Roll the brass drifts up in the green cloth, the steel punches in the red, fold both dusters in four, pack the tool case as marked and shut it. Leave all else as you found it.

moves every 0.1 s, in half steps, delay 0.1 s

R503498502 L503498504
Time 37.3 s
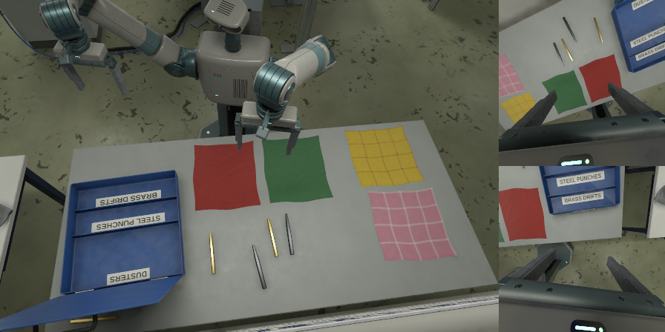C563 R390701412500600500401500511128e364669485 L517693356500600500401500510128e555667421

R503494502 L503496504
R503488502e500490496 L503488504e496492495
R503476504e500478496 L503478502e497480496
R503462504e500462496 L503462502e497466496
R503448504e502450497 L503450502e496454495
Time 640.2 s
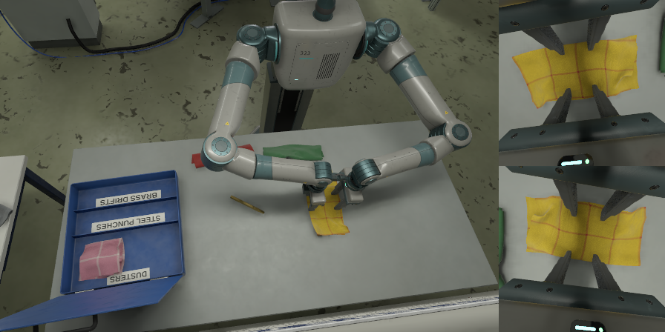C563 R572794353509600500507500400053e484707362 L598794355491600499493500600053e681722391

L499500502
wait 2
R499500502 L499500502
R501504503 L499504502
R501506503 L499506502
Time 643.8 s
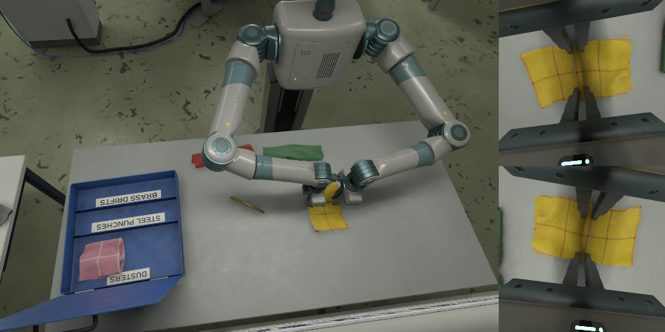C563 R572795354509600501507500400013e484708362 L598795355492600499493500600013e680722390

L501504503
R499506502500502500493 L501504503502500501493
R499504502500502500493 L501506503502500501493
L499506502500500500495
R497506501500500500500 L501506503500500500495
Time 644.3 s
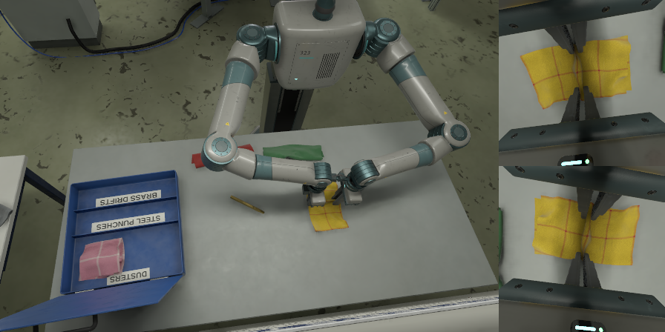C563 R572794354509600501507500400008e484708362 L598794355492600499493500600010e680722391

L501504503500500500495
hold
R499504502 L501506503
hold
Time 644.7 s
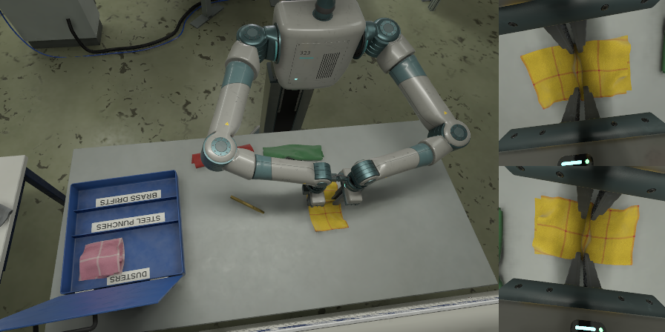C563 R572794353509600501507500400007e484708362 L598794355491600499493500600010e681722391

hold
R499506502
L501504503
hold
R497504501
L501506503
hold
hold
R499506502
L501504503
hold
R499504502 L501506503
hold
hold
hold
L501504503
hold
hold
L501506503
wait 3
L501504503
R499506502
L501506503
hold
R498504503
hold
L501504503
hold
R499506502
L501506503
R499504502
hold
hold
L501504503
R499506502
L501506503
hold
R498504503
L501504503
hold
L501506503
R499506502
hold
hold
R499502502 L501502503
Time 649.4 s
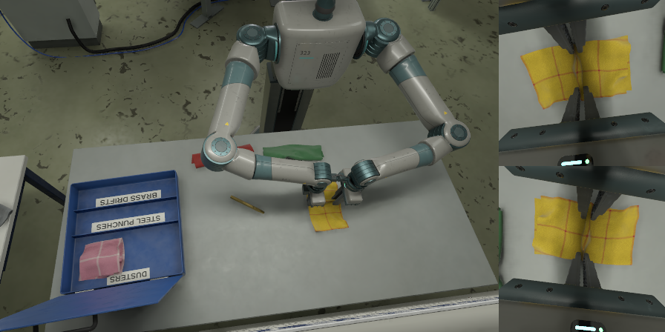C563 R572794353509600501507500400007e484708362 L598794355491600499493500600010e681723391

R499498502 L501498503
R499492502 L501492503
R498486503 L501486503
R498480503 L499478502
R498472503 L499472502
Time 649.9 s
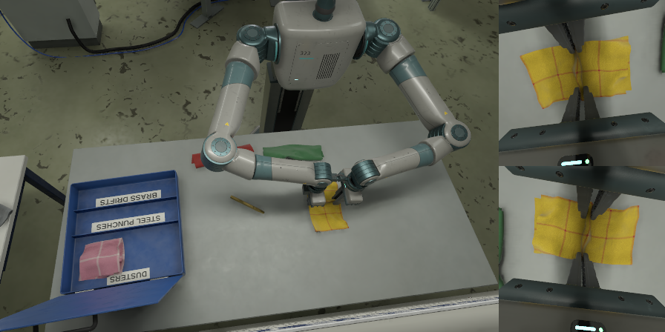C563 R572793353509600501507500400004e484707362 L598793355492600499493500600010e681722391

R499466502500500500495 L499466502
R499462502 L499462502
R499458502 L499458502
R499456502 L499456502
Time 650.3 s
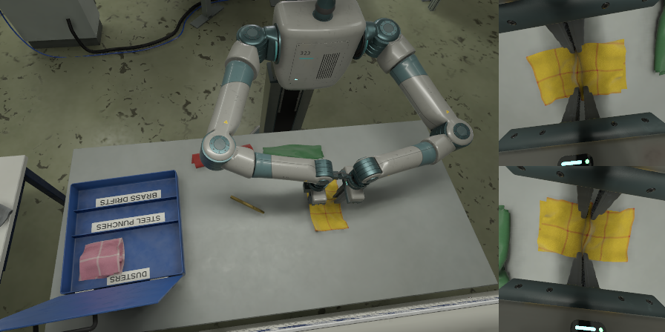C563 R572788354509600501507500400003e483704362 L598788355492600499493500600010e681719390

R501454503 L501454503
R501454503 L501454503
R501454503 L501454503
R501454503 L499454502
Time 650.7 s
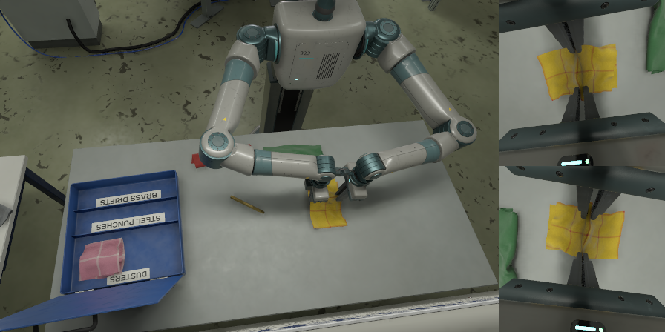C563 R572781354509600501507500400003e483700362 L598781355492600499493500600010e681716389

R499454502 L499452502
R499452502 L499452502
R499452502 L499452502
R501452503e504468500 L499452502
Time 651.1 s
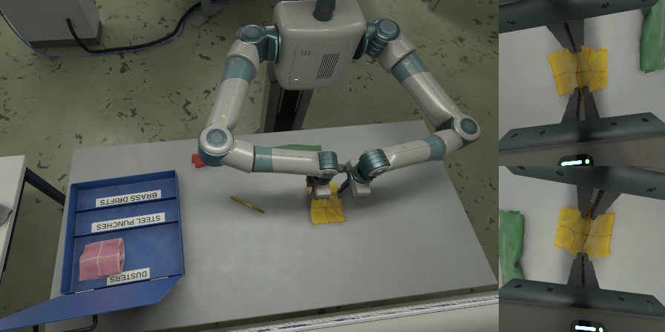C563 R572774354509600501507500400003e482696362 L598774355492600499493500600010e681712389

R501450503 L499450502e498470495
R501450503 L498452503
R499450502 L501450503
R499452502 L500452504
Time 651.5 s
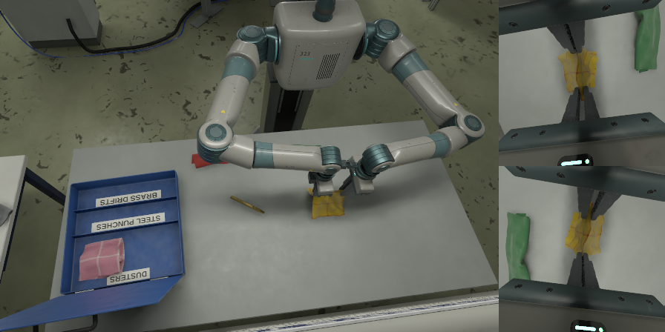C563 R572767354509600501507500400003e482691362 L598767355492600499493500600010e681707388

R499452502 L499452502
R500450500498500499500 L497450501498498499500
R497446498491498500500 L496444500494498499500
R496440495485496498500 L495438497486496497500
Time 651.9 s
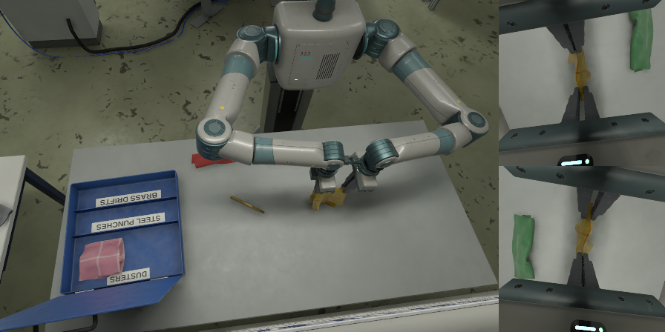C563 R572760353509600500507499400003e482687363 L597760355492600499493501600010e681703388

R493434492479496497500 L493432496479496497500
R493430492475494495500 L493430496475494495500
R492430489474494497500 L491428495472494496500
R492432489474494497500 L491430495474494497500
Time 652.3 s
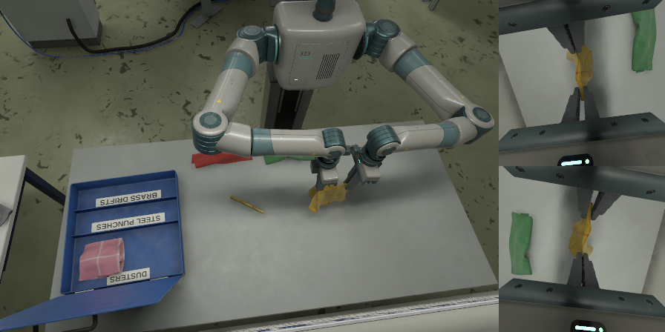C563 R571750352511599489510487401003e479680364 L597750354494599487490513599010e681696387

R493440492477496496500 L491440495477496496500
R495452493481496496500 L495452497483496497500
R495468497 L497470498
L498484499494498499500
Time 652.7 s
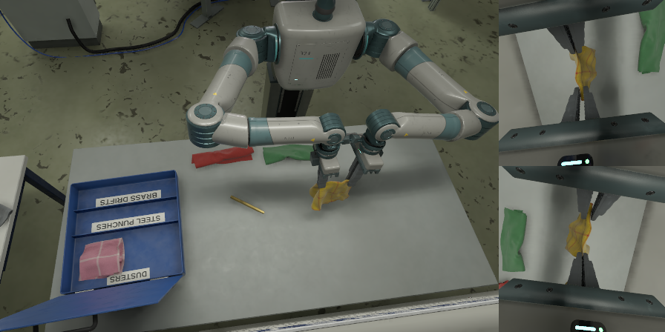C563 R570742350513597479512477403003e477675366 L595742353496597476488523597010e680691387

hold
L499496502
R501498503
hold
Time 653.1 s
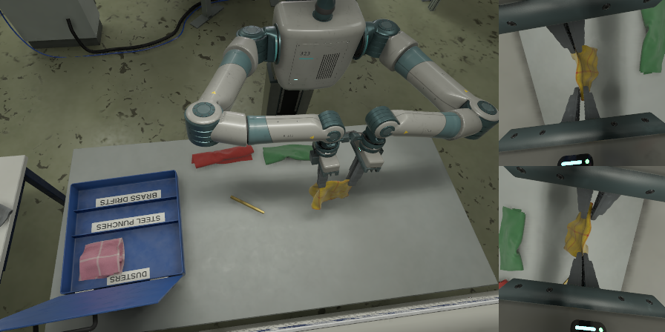C563 R570741350513597478512476404003e476675366 L595741353496597475488524596010e680690387

hold
hold
hold
R503500502
